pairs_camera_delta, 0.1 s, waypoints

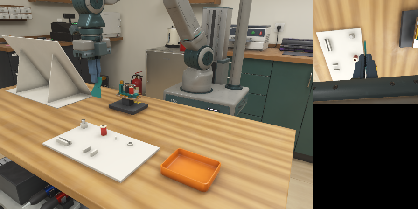R -196 -84 724, -1 93 36, 54 -30 79, 3. Base. Camera 353, 1 -93 -36

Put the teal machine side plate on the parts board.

position x=-44 y=+66 z=-70 rotation rx=-0.4 ry=-0.6 rz=+0.1 grip=-3 | base forward=+0 left=+0 turn_left=+0.0
